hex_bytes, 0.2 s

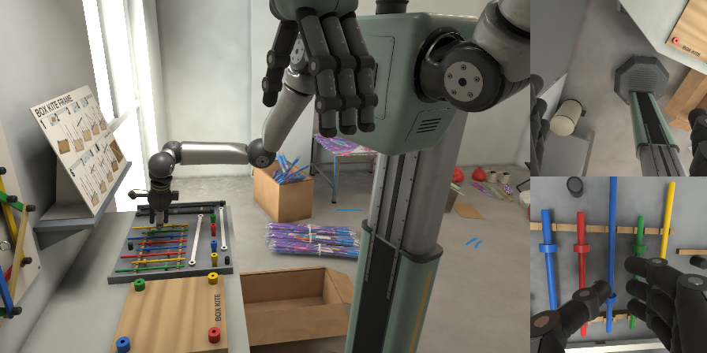R -348 587 1006, -18 96 20, -27 -24 93, 13, tips 0 -16 145, 23 14 147, 0 14 147, -23 14 147. L 43 67 377, 0 100 0, -47 0 88, 126, tips 0 76 145, 23 -74 147, 0 -74 147, -23 -74 147. Base. Camera 670, 1 38 93, 100 -2 0

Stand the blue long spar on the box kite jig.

7E77EA8A98B66D18F1E4F8008008008008008008008008008008008008067FC802800800800000800800800800800800800800800800800800800800800
